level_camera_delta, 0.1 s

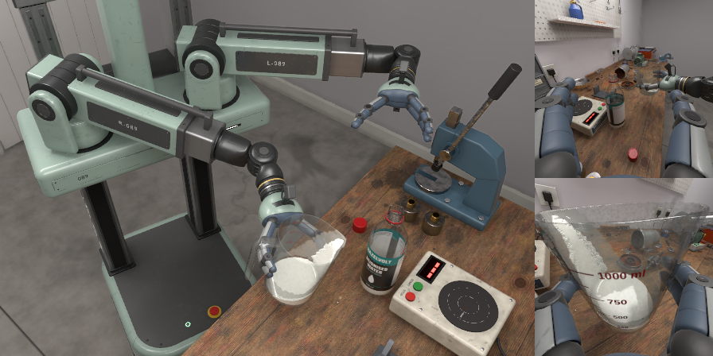R 62 788 566, 29 23 -93, -91 -23 -34, 107, tips 0 -66 145, 12 59 147, -12 58 147. L 265 669 827, -29 7 -96, -95 7 29, 126, tips 0 75 145, 12 -74 147, -12 -74 147. Camera 954, 0 70 71, 100 0 0

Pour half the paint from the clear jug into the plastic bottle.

R478538493503508484486t500542499i500468499m500469499 L500500500
